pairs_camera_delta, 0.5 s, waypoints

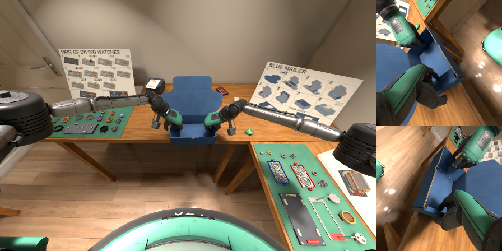R 131 27 685, 18 50 85, -96 -8 26, 0, tips 12 34 124, 17 51 121, 6 46 59, -10 43 56, -22 42 51. L -85 19 668, -26 51 82, -96 -9 -25, 27, tips 15 -20 124, 15 -81 126, 7 -43 74, -10 -40 66, -21 -40 59. Base. Head 0 48. Camera 1449, 0 -66 -75

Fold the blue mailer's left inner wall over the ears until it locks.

R: position x=-1 y=+4 z=+4 rotation rx=-0.2 ry=-0.2 rz=+0.0 thumb thumb_x=+2 thumb_y=+30 thumb_z=-13 index index_x=+3 index_y=-16 index_z=-9 middle middle_x=+0 middle_y=-1 middle_z=+3 ring ring_x=+0 ring_y=-1 ring_z=+0 little little_x=+0 little_y=+0 little_z=+0 | L: position x=-4 y=+3 z=+8 rotation rx=+2.6 ry=-4.4 rz=+4.6 grip=-5 thumb thumb_x=+0 thumb_y=-5 thumb_z=+0 index index_x=+1 index_y=+0 index_z=+0 middle middle_x=+0 middle_y=+0 middle_z=+0 ring ring_x=+0 ring_y=+0 ring_z=+0 little little_x=+0 little_y=+0 little_z=+0 | base forward=+0 left=+0 turn_left=+0.0
